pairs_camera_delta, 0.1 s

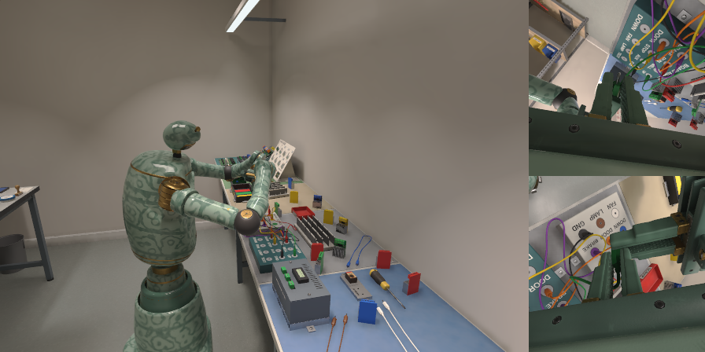R -32 84 1468, -16 52 84, 4 -84 54, 10. L -42 90 1493, -3 85 -53, 89 26 36, 11. Base. Camera 730, -1 -96 -28

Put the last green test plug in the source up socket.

R: position x=+0 y=+0 z=+0 rotation rx=+0.1 ry=+0.1 rz=+0.0 grip=-10 | L: position x=+0 y=+1 z=+0 grip=+16 | base forward=+0 left=+0 turn_left=+0.0
